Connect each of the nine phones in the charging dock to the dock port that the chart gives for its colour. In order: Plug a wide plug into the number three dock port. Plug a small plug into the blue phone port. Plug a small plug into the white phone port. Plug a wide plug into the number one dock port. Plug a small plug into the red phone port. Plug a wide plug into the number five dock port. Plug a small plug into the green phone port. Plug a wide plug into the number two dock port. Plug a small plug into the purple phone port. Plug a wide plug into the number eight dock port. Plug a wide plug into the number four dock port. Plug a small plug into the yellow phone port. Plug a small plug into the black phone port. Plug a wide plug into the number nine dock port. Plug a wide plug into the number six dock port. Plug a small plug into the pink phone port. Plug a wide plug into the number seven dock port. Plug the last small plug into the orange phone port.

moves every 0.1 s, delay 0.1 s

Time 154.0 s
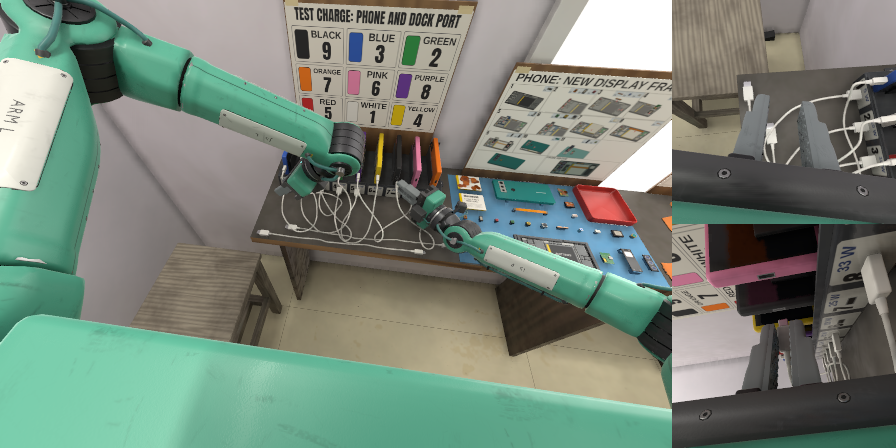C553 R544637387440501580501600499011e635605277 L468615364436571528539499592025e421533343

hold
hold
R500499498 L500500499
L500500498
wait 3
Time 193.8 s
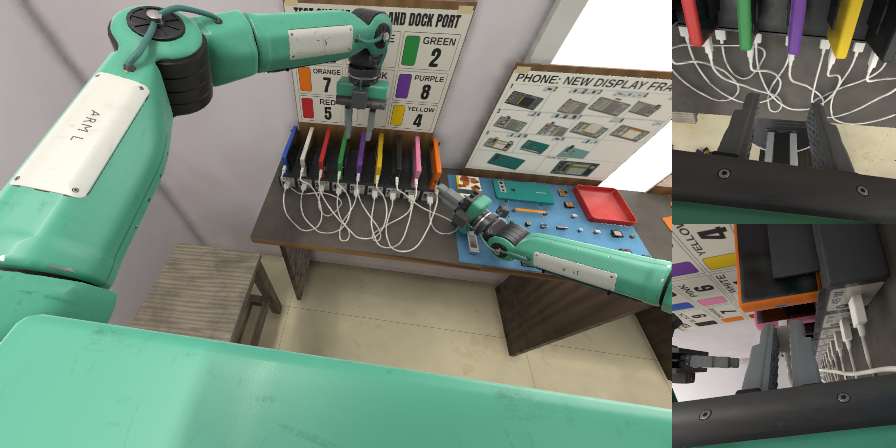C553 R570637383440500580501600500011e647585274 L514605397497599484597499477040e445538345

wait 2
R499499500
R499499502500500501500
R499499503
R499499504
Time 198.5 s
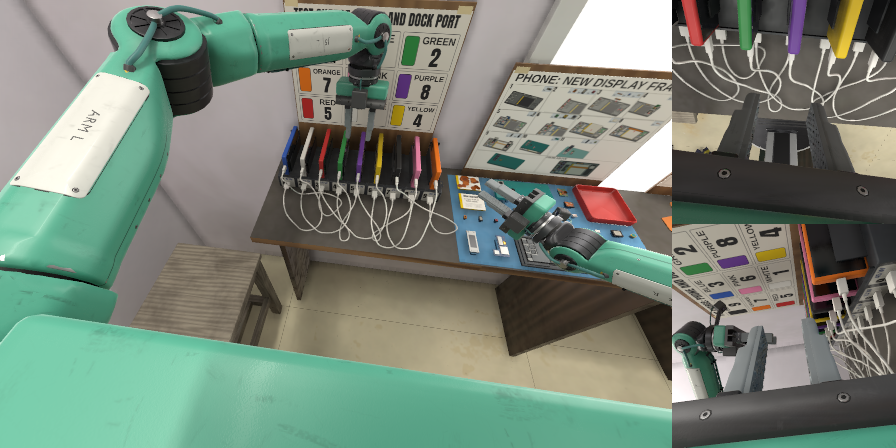C553 R589617366440501580500600499030e659569251 L514605398497599484597499477040e445538345

hold
hold
hold
hold
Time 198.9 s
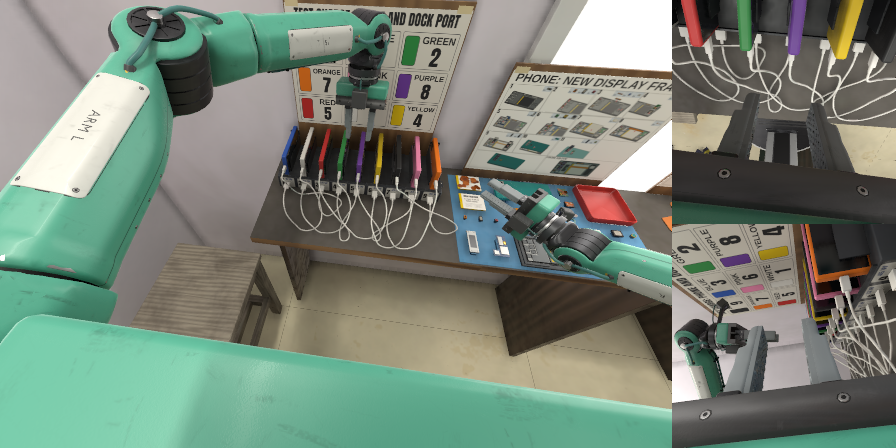C553 R589617365439500580500600499030e660568250 L514605397497599484597499477040e445538345

hold
hold
hold
hold
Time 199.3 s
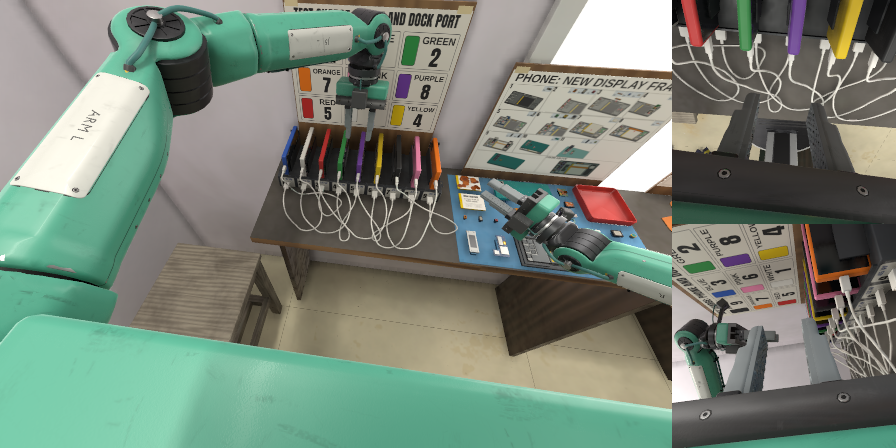C553 R589617365439500579500600500030e660568250 L514605397497599484597499477040e445538345

R499499499
done
